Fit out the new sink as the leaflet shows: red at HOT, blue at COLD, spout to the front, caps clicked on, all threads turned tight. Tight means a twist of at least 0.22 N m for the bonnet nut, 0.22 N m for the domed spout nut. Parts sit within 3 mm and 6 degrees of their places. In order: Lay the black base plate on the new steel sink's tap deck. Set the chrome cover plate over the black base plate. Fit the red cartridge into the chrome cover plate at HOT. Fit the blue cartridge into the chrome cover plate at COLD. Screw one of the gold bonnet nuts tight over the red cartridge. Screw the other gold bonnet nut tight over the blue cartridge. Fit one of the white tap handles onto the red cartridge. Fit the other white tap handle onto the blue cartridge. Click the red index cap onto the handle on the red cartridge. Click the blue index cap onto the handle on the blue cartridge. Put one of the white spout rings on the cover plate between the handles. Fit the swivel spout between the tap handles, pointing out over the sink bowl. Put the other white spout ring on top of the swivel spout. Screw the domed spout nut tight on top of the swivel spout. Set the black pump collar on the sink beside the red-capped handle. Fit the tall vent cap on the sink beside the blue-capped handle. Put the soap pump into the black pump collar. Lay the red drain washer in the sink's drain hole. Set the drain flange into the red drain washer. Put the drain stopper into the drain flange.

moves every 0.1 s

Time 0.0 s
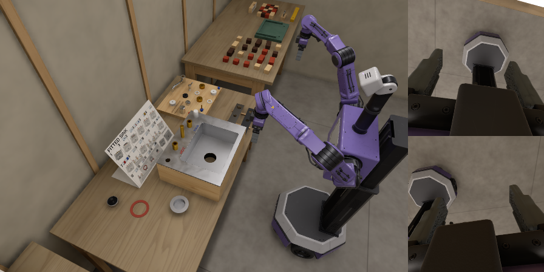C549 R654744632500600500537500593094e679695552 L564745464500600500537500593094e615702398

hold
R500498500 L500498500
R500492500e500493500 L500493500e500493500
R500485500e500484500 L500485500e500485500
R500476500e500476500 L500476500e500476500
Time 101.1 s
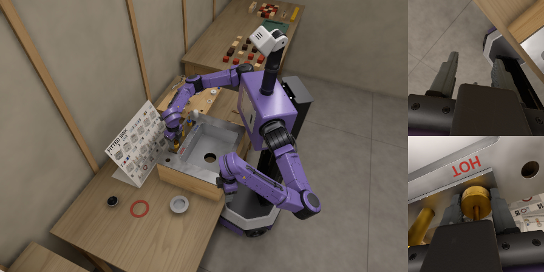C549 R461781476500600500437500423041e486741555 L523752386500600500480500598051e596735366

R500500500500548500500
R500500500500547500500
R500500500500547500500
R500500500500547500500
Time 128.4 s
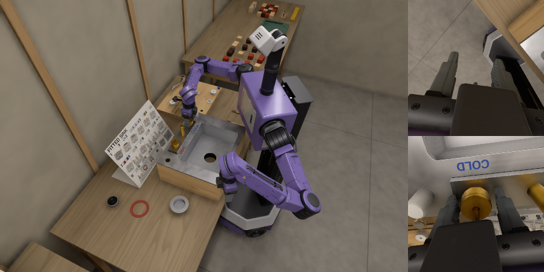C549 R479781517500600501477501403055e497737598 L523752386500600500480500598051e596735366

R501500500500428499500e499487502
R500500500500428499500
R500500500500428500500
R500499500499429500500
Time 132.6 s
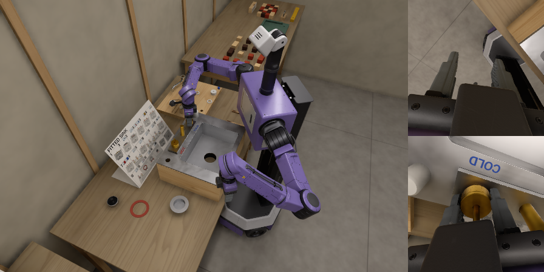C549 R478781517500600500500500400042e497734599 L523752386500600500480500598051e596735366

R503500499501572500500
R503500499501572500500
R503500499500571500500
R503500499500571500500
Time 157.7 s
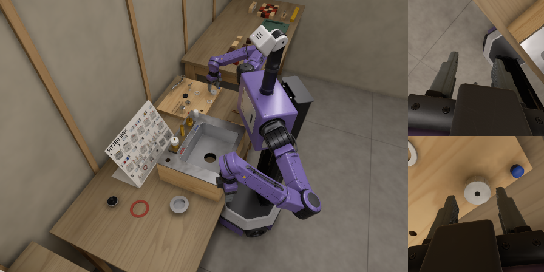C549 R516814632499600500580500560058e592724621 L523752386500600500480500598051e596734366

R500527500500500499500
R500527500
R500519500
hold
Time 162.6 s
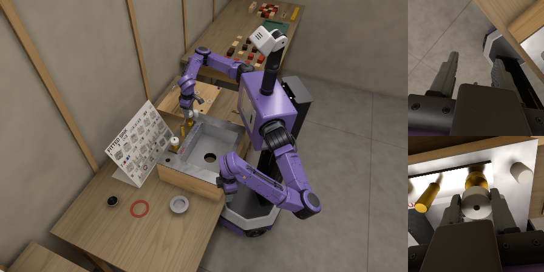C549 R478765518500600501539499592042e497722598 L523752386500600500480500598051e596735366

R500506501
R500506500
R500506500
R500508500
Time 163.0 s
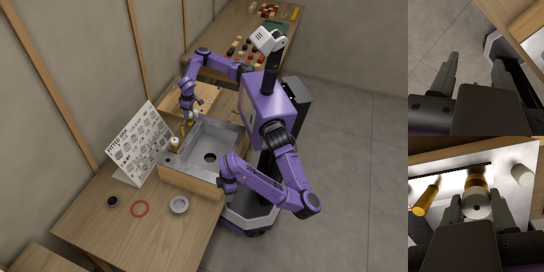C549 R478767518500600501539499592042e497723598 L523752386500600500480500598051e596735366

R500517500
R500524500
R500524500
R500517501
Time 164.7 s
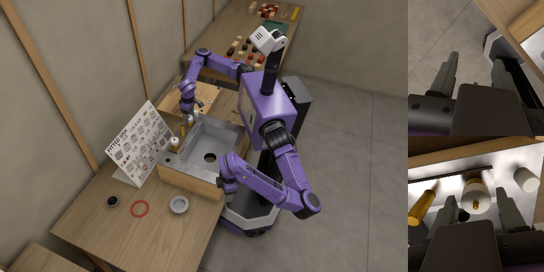C549 R478770518500600500539500592058e498724600 L523752386500600500480500598051e596735366

R500467526500502500496e514488516
R499478537
R498494547500503499497
R497510556501504499500
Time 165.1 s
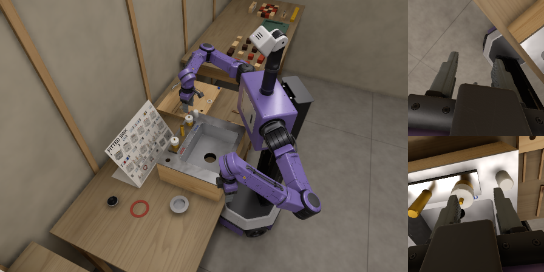C549 R477762528499600500541501591051e504721607 L523752386500600500480500598051e596735366

R497522560501504500497
R498531562501504500500
R498536560500504500497
R499539559500504500500
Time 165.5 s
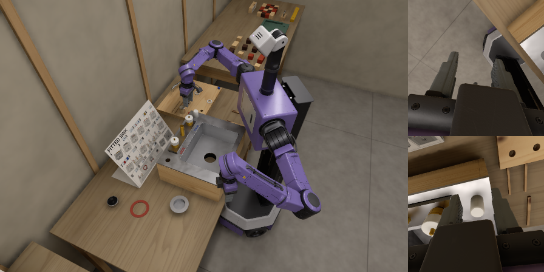C549 R476770548500600500545500589045e519724620 L523752386500600500480500598051e596735366

R498542556500504500500
R498545554501503500500
R498549550501503500496
R498553545501503500500
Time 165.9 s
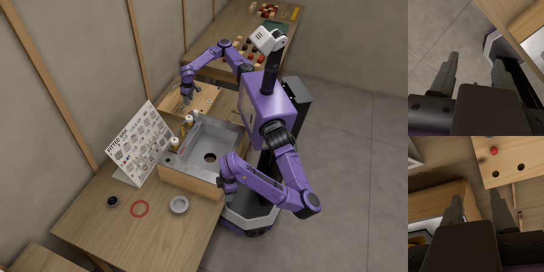C549 R475784565500600500549500587041e532726626 L523752386500600500480500598051e596735366

R499557539
R499561532500502500500
R500559523
R500551514
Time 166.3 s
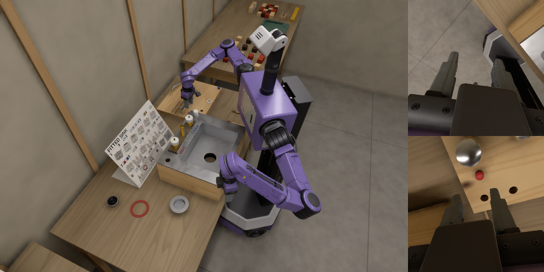C549 R474803576500600500551500586041e537727628 L523752386500600500480500598051e596735366

R500537506
R500521502
hold
hold
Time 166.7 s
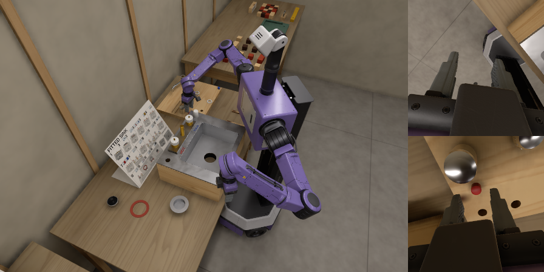C549 R474813578500600500551500586041e536728627 L523752386500600500480500598051e596735366

hold
hold
R500509500
R500518500
R501525499
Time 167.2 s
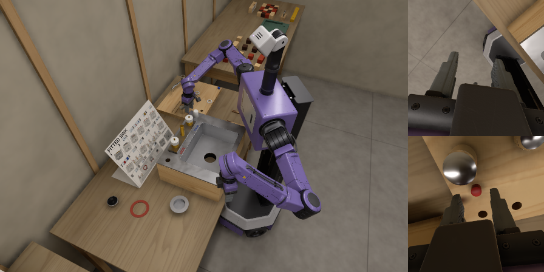C549 R474815578500600500551500586041e535729627 L523752386500600500480500598051e596735366

R501525500
R500517500
R500510500
hold
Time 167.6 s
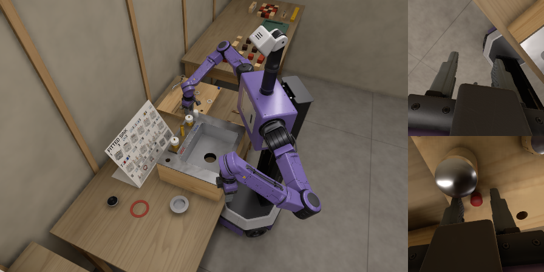C549 R474821578500600500551500586041e533730626 L523752386500600500480500598051e596735366

hold
hold
R500499500500500500460
hold
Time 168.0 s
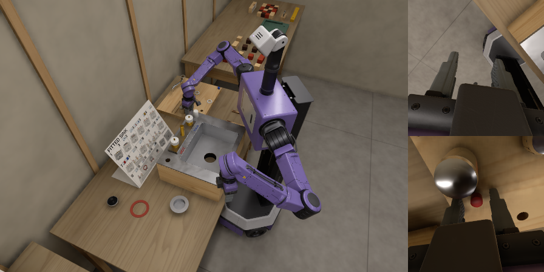C549 R474821578500600500551500586024e533730626 L523752386500600500480500598051e596735366

hold
R500500500
R500498500
R500485499
R500468498
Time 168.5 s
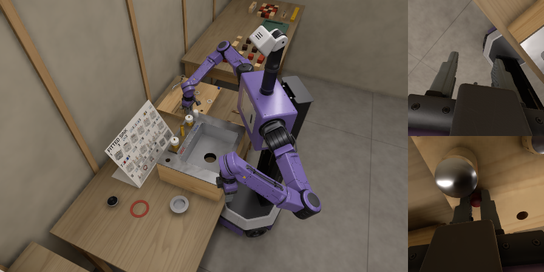C549 R474820578500600500551500586017e533730626 L523752386500600500480500598051e596735366

R499450494
R499438488
R498433481
R497433473501499500500
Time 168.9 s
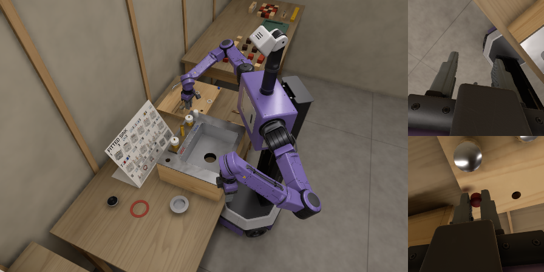C549 R474803575499600500551501586017e537728628 L523752386500600500480500598051e596734366

R495437466
R494441459
R493446452500498499500e461497485 Le501500500
R492450446e454496480
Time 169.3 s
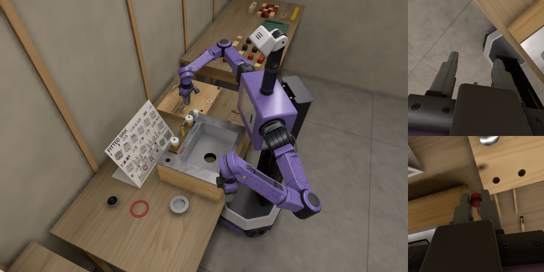C549 R472783563499600501550500587017e529726625 L523752386500600500480500598051e596734366

R492456441500497499500e448497474
R491460438
R490466435500497500500
R490470433
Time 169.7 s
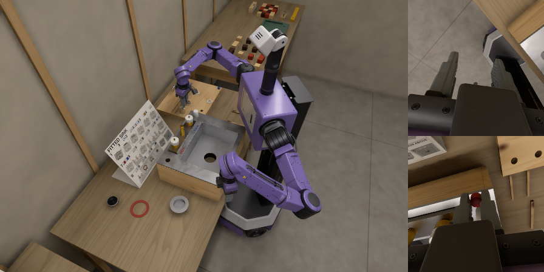C549 R470770544500600501548499588017e512724615 L523752386500600500480500598051e596734366

R490473431499497500500
R490476431
R490479430499497500500
R489481430e463491441
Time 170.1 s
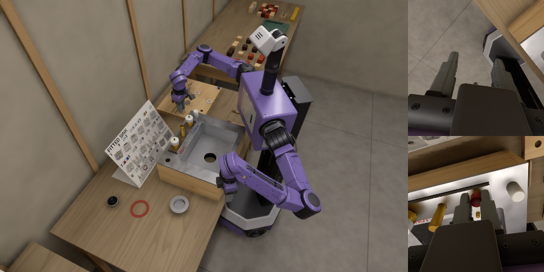C549 R467762522500600501545499589017e497720599 L523752386500600500480500598051e596734366

R489483429499497501500e467492436
R489485428499497501500
R489489428499497501500
R489493429
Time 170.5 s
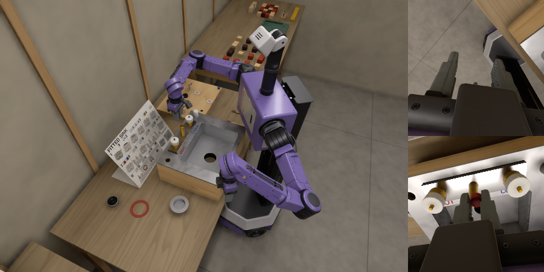C549 R464757499500600501542499591017e488717578 L523752386500600500480500598051e596734366

R490502433499498501500
R491510441499498501500
R493518456499498501500
R495523472
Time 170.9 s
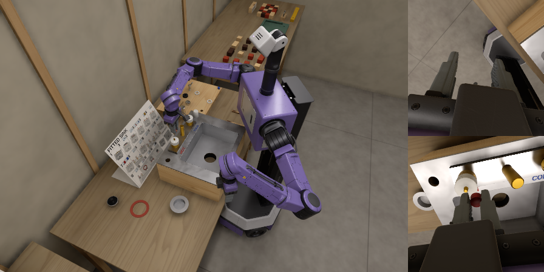C549 R461758479500600501540499592017e485716558 L523752386500600500480500598051e596734366

R497519487
R498512496
hold
hold
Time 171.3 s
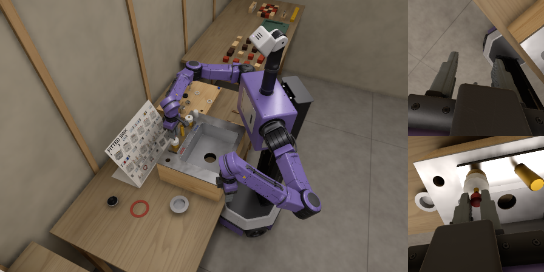C549 R461763476500600500540500592017e485718556 L523752386500600500480500598051e596734366

hold
R499503501
R499505501
R499506501
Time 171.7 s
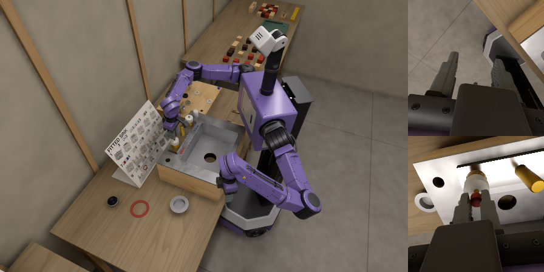C549 R460764476500600500540500592017e485719556 L523752386500600500480500598051e596734366

R500506501
R500506501
R500506500
R500507500e499506498
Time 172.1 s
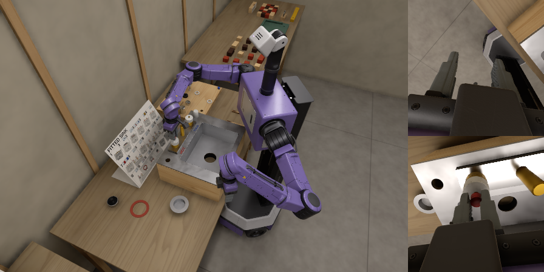C549 R460766476500600500540500592017e484720556 L523752386500600500480500598051e596734366

R500507500e499507498
R500507500
R500507500
R500506501
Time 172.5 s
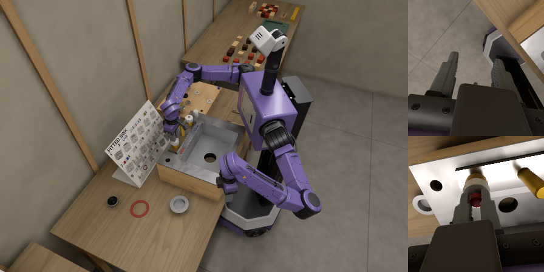C549 R460768476500600500540500592017e484722556 L523752386500600500480500598051e596734366

R500507501
R500508501
R500510501
hold
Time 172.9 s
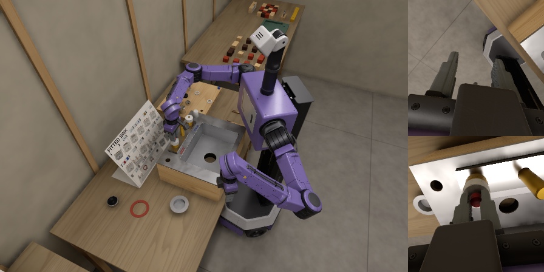C549 R460768476499600499540501592017e484722556 L524752386500600500480500598051e596734366

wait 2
R499505500
R499501500
R499499500
R499498500
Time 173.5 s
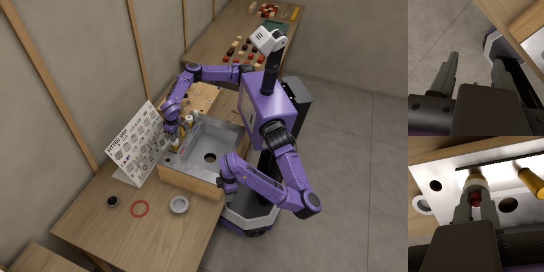C549 R460768476500600500540500592017e484722556 L523752386500600500480500598051e596734366

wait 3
R499499501
R499500501
hold
R499500500500500500515
hold
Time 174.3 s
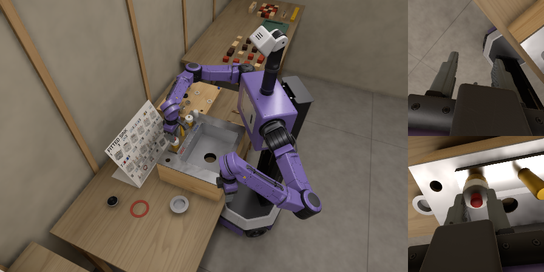C549 R460768476500600500540500592032e484722556 L523752386500600500480500598051e596734366

R500500500
hold
R501498501
R501487504
R502474508500501500500
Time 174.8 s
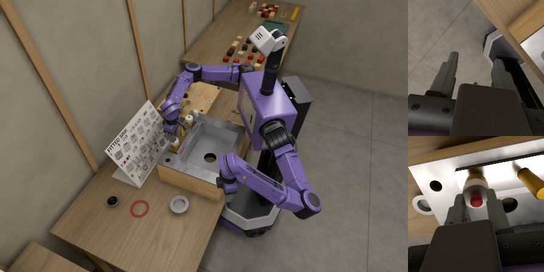C549 R460768476500600500540500592032e484722556 L523752386500600500480500598051e596734366

R504466519500503500500
R507465531501505500500
R509473547501507500500e506490545
R512482559500508500500e509497556
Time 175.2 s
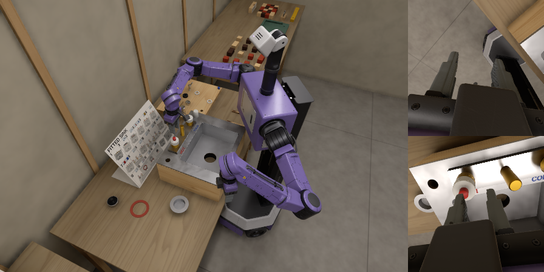C549 R462757484500600500544500590032e485716564 L523752386500600500480500598051e596734366

R513493567500509500500e513504563
R514501571500510500503e519506567
R515507571501510499500e524511567
R515512571501511499500e529511564
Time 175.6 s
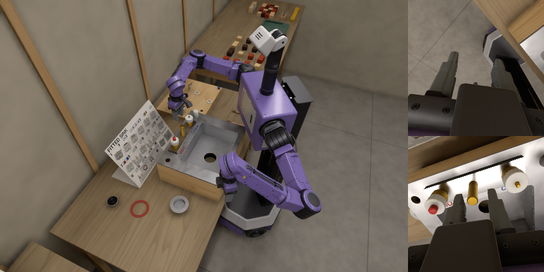C549 R466756506499600500553501585035e490718585 L523752386500600500480500598051e596734366

R515515570501511499500e534513562
R515517570501510499500
R516518570501510499500
R518518570501510499500
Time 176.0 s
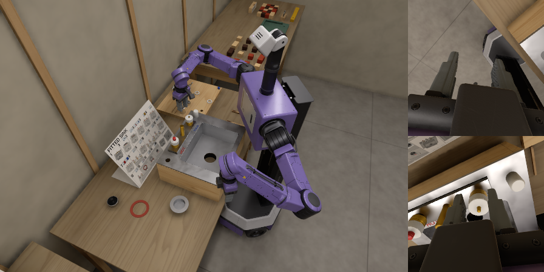C549 R470761528499600500562501579035e501722605 L523752386500600500480500598051e596734366

R519519569501510499500
R521518568500510499500
R522518567500510500500
R524518567500511500500
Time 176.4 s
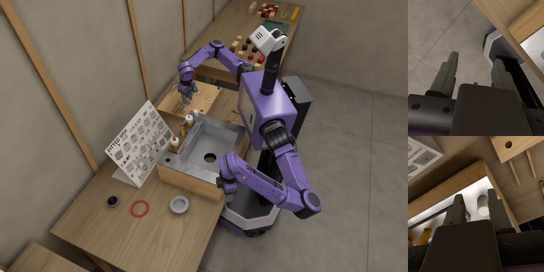C549 R476766550499600500570501571035e520724620 L523752386500600500480500598051e596734366

R525519567501511500500
R527519566501511499503
R528518565501510499500
R529518564501510499500
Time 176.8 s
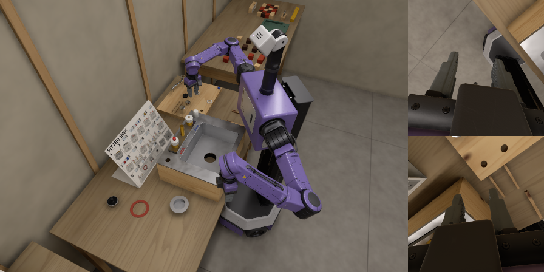C549 R483772571499600500578501563038e544725629 L523752386500600500480500598051e596734366

R531518564501510500500e577497502
R533518563501510500500
R534518563500510500500
R535518562500510500500
